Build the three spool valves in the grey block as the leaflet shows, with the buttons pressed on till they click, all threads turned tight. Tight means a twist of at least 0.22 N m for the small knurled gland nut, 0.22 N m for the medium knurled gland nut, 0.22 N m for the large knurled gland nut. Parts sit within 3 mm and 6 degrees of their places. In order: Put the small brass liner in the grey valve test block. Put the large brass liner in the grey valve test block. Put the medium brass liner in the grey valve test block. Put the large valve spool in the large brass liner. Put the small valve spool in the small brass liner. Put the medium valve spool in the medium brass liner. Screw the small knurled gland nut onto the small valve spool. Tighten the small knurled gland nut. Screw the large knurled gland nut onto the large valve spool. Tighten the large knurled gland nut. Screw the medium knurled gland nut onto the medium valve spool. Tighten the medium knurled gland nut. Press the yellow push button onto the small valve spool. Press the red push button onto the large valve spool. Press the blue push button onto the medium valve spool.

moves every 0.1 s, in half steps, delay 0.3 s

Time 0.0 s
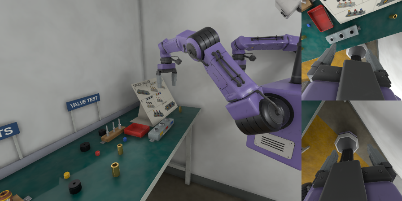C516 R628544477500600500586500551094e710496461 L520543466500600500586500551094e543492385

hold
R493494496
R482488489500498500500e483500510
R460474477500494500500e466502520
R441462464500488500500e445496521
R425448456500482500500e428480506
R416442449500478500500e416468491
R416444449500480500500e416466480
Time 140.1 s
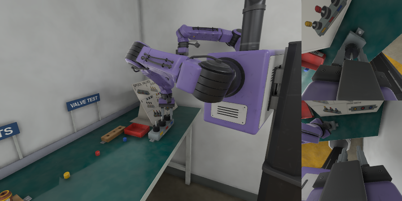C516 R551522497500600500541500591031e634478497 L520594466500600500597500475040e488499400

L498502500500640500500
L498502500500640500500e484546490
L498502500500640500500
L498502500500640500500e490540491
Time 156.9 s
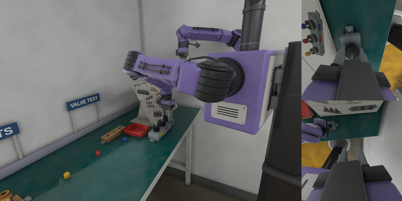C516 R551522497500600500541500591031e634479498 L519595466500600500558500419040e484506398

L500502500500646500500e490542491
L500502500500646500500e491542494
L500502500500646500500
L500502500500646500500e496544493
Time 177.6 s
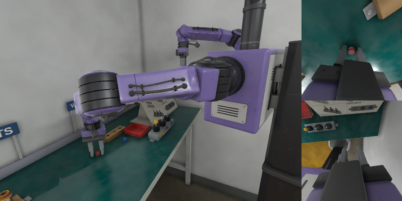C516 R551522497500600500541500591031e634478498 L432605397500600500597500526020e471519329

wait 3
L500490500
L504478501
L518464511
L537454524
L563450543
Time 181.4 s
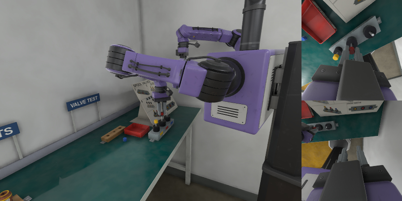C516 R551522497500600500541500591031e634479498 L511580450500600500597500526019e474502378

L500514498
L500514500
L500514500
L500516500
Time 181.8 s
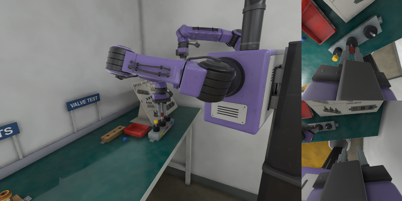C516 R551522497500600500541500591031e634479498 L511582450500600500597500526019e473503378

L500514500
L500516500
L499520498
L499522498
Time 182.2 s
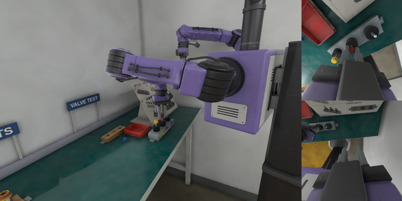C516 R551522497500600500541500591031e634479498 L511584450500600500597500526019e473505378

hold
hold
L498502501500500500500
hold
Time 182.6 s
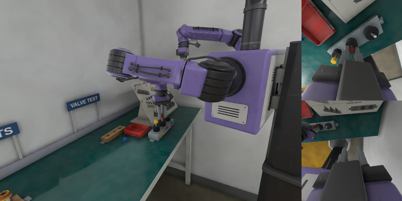C516 R551522497500600500541500591031e634479498 L511585450499600501596501526019e473505379

hold
hold
hold
L500500500500500500500
hold
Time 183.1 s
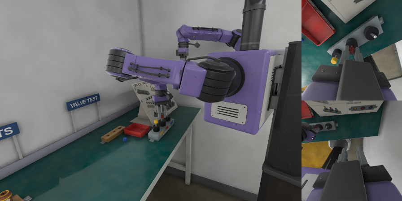C516 R551522497500600500541500591031e634479498 L511585450500600501596500526019e473505379

hold
hold
L500500500500500500538
hold
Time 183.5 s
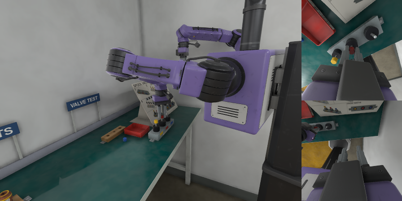C516 R551522497500600500541500591031e634479498 L511585450500600501596500526019e473505379

hold
hold
L500502500
L500526500
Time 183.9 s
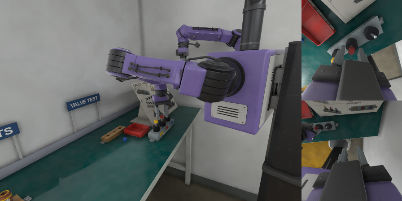C516 R551522497500600500541500591031e634479498 L511585450500600501596500526056e473505379

L500556500
L499564498e499536512
L498550500500500500476
L498526500
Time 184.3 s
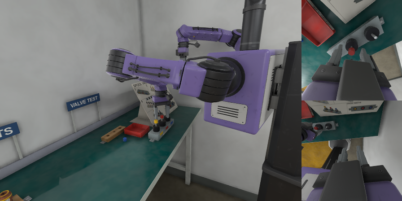C516 R551522497500600500541500591031e634479498 L511587450500600501596500526057e473505379

hold
L498508500
L498508500498504500500
L498508500498536500500
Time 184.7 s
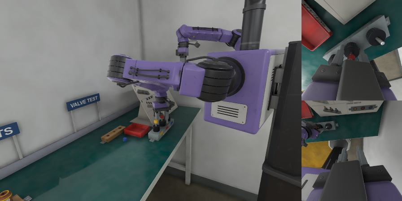C516 R551522497500600500541500591031e634479498 L511594450500600501596500526044e473510380

L498508500500578500500e495524495
L498508500500614500500e492534490
L499508498500626500500e494538492
L499506498500598500500
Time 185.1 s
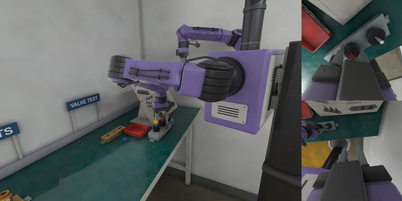C516 R551522497500600500541500591031e634479498 L511594450500600500599500516045e473510381

L498504500500556500500
hold
hold
hold
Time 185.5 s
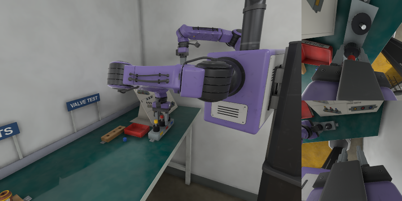C516 R551522497500600500541500591031e634479498 L511595450500600500589500455045e472515379

L500500500500500500500
hold
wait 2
L500500500500500500512
hold
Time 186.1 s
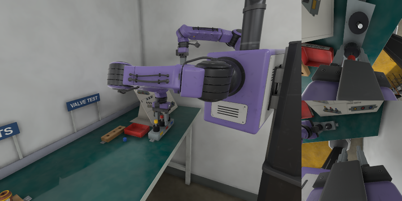C516 R551522497500600500541500591031e634479498 L511595450500600500588500452044e472515379

hold
L500494500
L500486500500504500500
L500472500
L500458500
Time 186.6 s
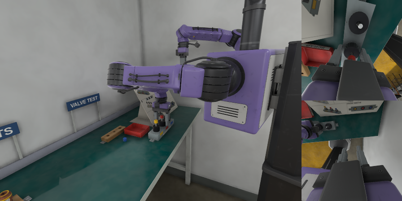C516 R551522497500600500541500591031e634479498 L510595450500600500588500452056e472515379

L496438499500498500500e499470489
L493418496500492500481e499456481
L474410487500484500500e494456466
L451412475500472500500
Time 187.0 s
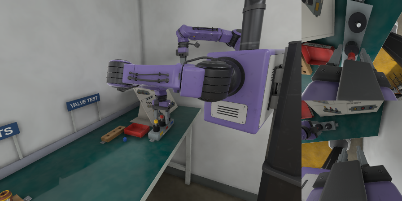C516 R551522497500600500541500591031e634479498 L511591450500600500587500450056e472513379

L421438463500464500500
L400470454500460500500
L388498446498458500500e485504415
L384510445498458500500e487516416
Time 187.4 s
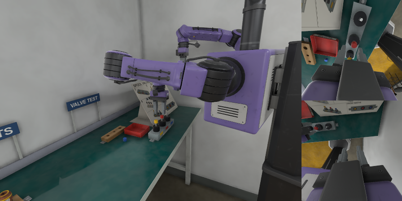C516 R551522497500600500541500591031e634479498 L507576448500600500591500458037e471505373

L384514445498458500500e491520423
L386516446500458500500e495518431
L388524446500458502500e498520437
L391536449500458502500e499522448
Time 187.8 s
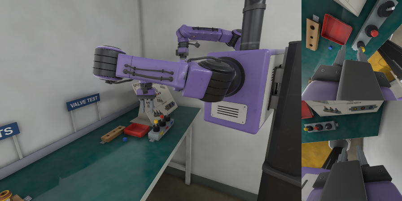C516 R551522497500600500541500591031e634479498 L488573439500600500598500482037e469504358

L408558458500460502500e499528465
R500500500 L432580468500464500500
L459586481500474500500
L482578491500484500500
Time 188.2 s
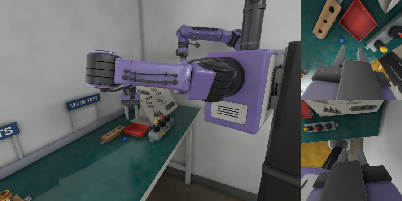C516 R551522497500600500541500591031e634479498 L468577430500600500600500507037e468508347

L495558497
L498540500
L500524500500500502500
hold
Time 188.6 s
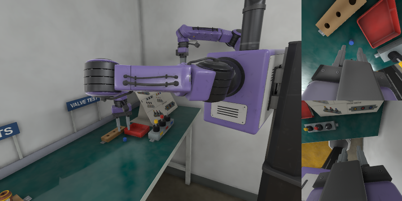C516 R551522497500600500541500591031e634479498 L459591426501600500597499525037e468513345

hold
hold
hold
L500510500
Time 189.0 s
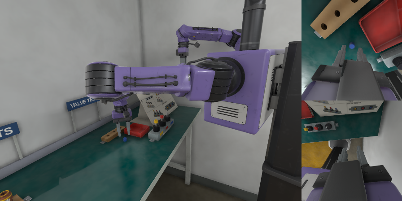C516 R551522497500600500541500591031e634479498 L459597425500600500597500526037e467514346

L502522500
L502534500
L502536500e499520506
L500532500
L500524500
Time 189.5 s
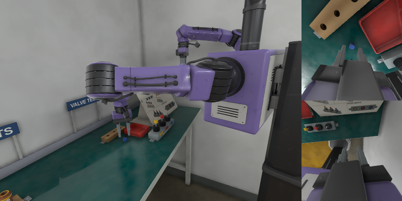C516 R551522497500600500541500591031e634479498 L459598425500600500597500526037e467515347

L500514502
hold
hold
L500500500500500500472
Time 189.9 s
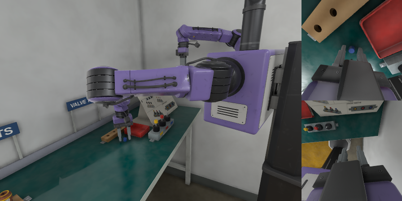C516 R551522497500600500541500591031e634479498 L459604426500600500597500526037e467518348

hold
hold
hold
hold
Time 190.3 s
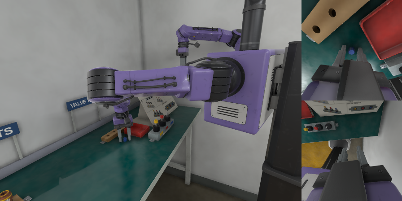C516 R551522497500600500541500591031e634479498 L459605426500600500597500526023e467518348

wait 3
L500490500
L502476500
L509452504
L521434514
L548422531
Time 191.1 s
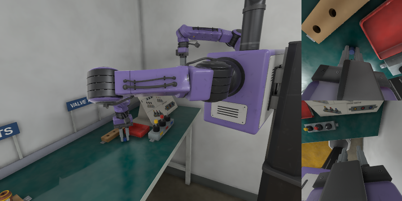C516 R551522497500600500541500591031e634479498 L459604426500600500597500526019e467518348

L574424550e501466535
L595432564e502472556
L606444571
L612452572
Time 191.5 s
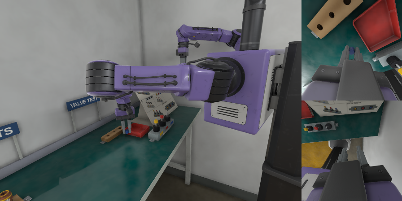C516 R551522497500600500541500591031e634479498 L464593429500600500597500526019e467513348

L612454572
L612454572e523466588
L612454572e528470590
L612454572e534474591
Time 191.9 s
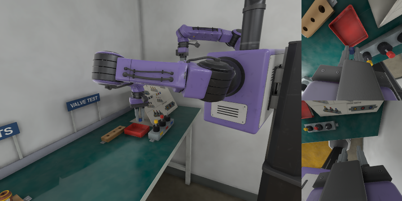C516 R551522497500600500541500591031e634479498 L482583441499600500597501526019e468508359

L611456574e543470592
L610470572e549474591
L603488566e550488587
L578516549
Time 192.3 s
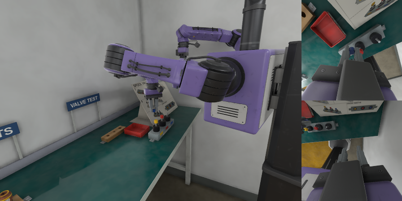C516 R551522497500600500541500591031e634479498 L502575454499600499597501526019e473502375

L548538531
L519544513
L505536505
L500522502
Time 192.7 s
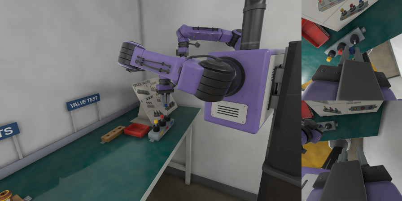C516 R551522497500600500541500591031e634479498 L519575466499600499597501526019e482499393

L498514500
hold
hold
hold
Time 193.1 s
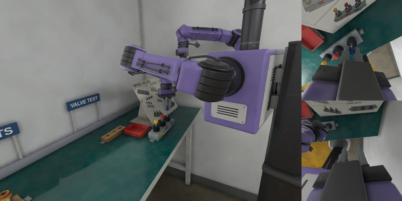C516 R551522497500600500541500591031e634479498 L520579466500600500597500526019e483502395

L500500500
L500504500
L500508498
L500510498
L500512498
L500514500
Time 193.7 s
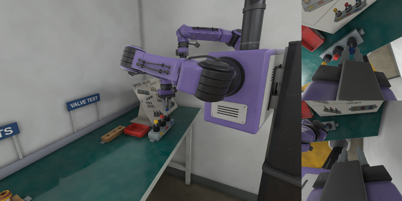C516 R551522497500600500541500591031e634479498 L520580466500600500597500526019e482502394

L500514500e498514501
L500514500
L500514500
L500514500
